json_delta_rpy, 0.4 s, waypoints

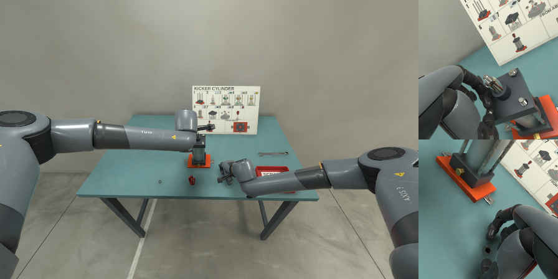R 563 -82 -1, 0 1 -100, 97 24 0, 16, tips 17 24 108, 26 69 109, 6 43 75, -13 40 66. L 639 86 163, 0 0 -100, -97 -25 0, 2, tips 18 -31 107, 25 -55 109, 6 -45 63, -14 -43 56. Base. Head 0 42. Camera 134 0 639, 74 0 -67, 0 -100 0

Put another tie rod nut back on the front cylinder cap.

{"right": {"position": {"x": 2.6, "y": -1.1, "z": -1.2}, "thumb": {"thumb_x": 0.0, "thumb_y": -0.2, "thumb_z": 0.1}, "index": {"index_x": -0.3, "index_y": 0.2, "index_z": 0.1}, "middle": {"middle_x": 0.0, "middle_y": 0.0, "middle_z": 0.1}, "ring": {"ring_x": -0.2, "ring_y": 0.0, "ring_z": 0.1}}, "left": {"position": {"x": -1.1, "y": -0.8, "z": -1.2}, "rotation": {"roll": 0.0, "pitch": 0.1, "yaw": -0.1}, "grip": 0.00, "thumb": {"thumb_x": 2.1, "thumb_y": -15.5, "thumb_z": -7.8}, "index": {"index_x": -1.0, "index_y": 16.1, "index_z": -11.1}, "middle": {"middle_x": 0.0, "middle_y": 0.5, "middle_z": 0.3}, "ring": {"ring_x": 0.1, "ring_y": -0.1, "ring_z": 0.0}}, "head": {"pan": 0.1, "tilt": 0.0}}
